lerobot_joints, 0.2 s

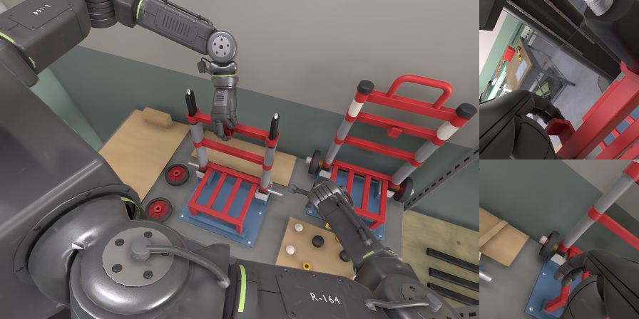R joints 61 58 -100 96 35 -31 64, 511 -256 194, -5 9 -99, 99 15 -3, 54, tips 13 6 104, 20 72 105, 5 72 105, -8 34 56, -18 33 50. L joints 93 25 -108 93 128 -65 -111, 440 10 368, 19 -21 -96, 93 36 10, 43, tips 12 -10 105, 19 -66 105, 5 -66 105, -8 -36 47, -18 -35 43. Torso joints 889. Base. Camera 110 -309 890, 43 36 -83, 65 -76 0
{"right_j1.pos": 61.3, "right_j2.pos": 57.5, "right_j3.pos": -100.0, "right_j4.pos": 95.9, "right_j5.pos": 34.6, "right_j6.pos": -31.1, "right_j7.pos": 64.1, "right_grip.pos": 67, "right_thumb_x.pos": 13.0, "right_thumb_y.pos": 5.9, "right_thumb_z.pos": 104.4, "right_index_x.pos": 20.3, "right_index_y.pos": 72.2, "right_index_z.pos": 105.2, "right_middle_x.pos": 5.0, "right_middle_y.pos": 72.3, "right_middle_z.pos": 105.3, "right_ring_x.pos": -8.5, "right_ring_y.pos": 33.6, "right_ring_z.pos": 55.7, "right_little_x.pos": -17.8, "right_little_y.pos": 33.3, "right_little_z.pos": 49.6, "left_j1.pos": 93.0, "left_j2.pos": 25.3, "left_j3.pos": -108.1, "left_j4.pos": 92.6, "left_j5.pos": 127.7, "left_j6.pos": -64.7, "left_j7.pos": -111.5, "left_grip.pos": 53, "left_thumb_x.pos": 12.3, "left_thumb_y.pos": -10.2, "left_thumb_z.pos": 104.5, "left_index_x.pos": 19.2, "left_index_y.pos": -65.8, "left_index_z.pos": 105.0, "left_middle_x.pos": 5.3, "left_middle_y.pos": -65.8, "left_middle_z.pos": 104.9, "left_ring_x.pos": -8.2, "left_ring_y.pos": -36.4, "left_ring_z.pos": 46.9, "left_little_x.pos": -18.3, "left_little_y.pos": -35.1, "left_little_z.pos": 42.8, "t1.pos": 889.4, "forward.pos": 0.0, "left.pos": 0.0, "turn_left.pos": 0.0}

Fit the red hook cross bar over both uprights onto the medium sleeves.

{"right_j1.pos": 61.3, "right_j2.pos": 57.5, "right_j3.pos": -100.0, "right_j4.pos": 95.9, "right_j5.pos": 34.6, "right_j6.pos": -31.1, "right_j7.pos": 64.1, "right_grip.pos": 67, "right_thumb_x.pos": 13.0, "right_thumb_y.pos": 6.0, "right_thumb_z.pos": 104.5, "right_index_x.pos": 20.2, "right_index_y.pos": 72.4, "right_index_z.pos": 105.2, "right_middle_x.pos": 4.9, "right_middle_y.pos": 72.4, "right_middle_z.pos": 105.3, "right_ring_x.pos": -8.5, "right_ring_y.pos": 33.5, "right_ring_z.pos": 55.7, "right_little_x.pos": -17.6, "right_little_y.pos": 33.3, "right_little_z.pos": 49.7, "left_j1.pos": 91.9, "left_j2.pos": 25.1, "left_j3.pos": -108.6, "left_j4.pos": 92.3, "left_j5.pos": 126.6, "left_j6.pos": -63.9, "left_j7.pos": -111.7, "left_grip.pos": 35, "left_thumb_x.pos": 13.7, "left_thumb_y.pos": -29.3, "left_thumb_z.pos": 101.5, "left_index_x.pos": 18.4, "left_index_y.pos": -56.8, "left_index_z.pos": 103.5, "left_middle_x.pos": 5.2, "left_middle_y.pos": -56.7, "left_middle_z.pos": 103.2, "left_ring_x.pos": -8.3, "left_ring_y.pos": -36.5, "left_ring_z.pos": 46.6, "left_little_x.pos": -18.0, "left_little_y.pos": -35.1, "left_little_z.pos": 42.8, "t1.pos": 889.5, "forward.pos": 0.1, "left.pos": 0.0, "turn_left.pos": 0.0}
